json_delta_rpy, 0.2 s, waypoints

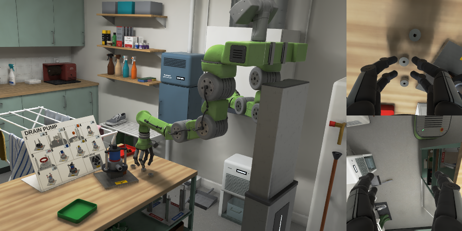R 465 -394 210, 0 0 -100, 0 100 0, 126, tips 18 -74 147, 18 74 147, -18 74 147, -18 -74 147. L 552 146 48, -1 0 -100, -14 99 0, 30, tips 19 23 147, 18 -23 147, -18 -23 147, -18 23 147. Base. Camera -624 1213 759, 65 -71 -26, -73 -68 5

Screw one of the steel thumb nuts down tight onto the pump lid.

{"right": {"position": {"x": 0.1, "y": 0.0, "z": -0.1}}, "left": {"position": {"x": 0.4, "y": 0.5, "z": -3.7}, "rotation": {"roll": 0.1, "pitch": -0.6, "yaw": 0.8}, "thumb": {"thumb_x": 0.0, "thumb_y": 0.2, "thumb_z": 0.0}, "index": {"index_x": 0.0, "index_y": -0.3, "index_z": 0.1}, "middle": {"middle_x": 0.0, "middle_y": -0.6, "middle_z": 0.3}, "ring": {"ring_x": 0.0, "ring_y": 0.3, "ring_z": 0.1}}, "base": {"forward": 0.0, "left": -0.2, "turn_left": 0.0}}
